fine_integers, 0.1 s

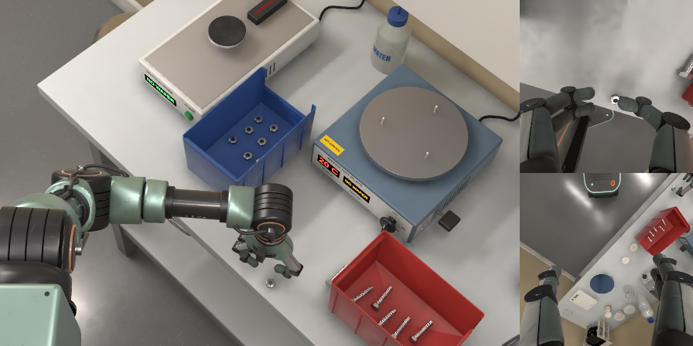R 623 19 517, 0 0 -100, 0 100 0, 126, tips 0 -75 146, 12 74 147, -12 74 147. L 393 441 34, 0 0 -100, 88 -47 0, 29, tips 0 23 129, 12 -22 131, -12 -22 131. Camera 335 -222 1563, 3 49 -87, 100 -1 3
62279,1887,51747,-2,-31390,-14,12610,0,-7489,14558,1151,7362,14674,-1151,7363,14674,39275,44077,3418,-26907,-16214,-17,2851,0,2328,12933,1151,-2233,13078,-1152,-2233,13078

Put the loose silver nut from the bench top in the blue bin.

62297,1891,51732,-3,-31384,-13,12610,0,-7487,14560,1151,7360,14675,-1152,7360,14675,39441,42867,3230,-26905,-16214,-21,2861,0,2376,12940,1151,-2196,13043,-1152,-2196,13043
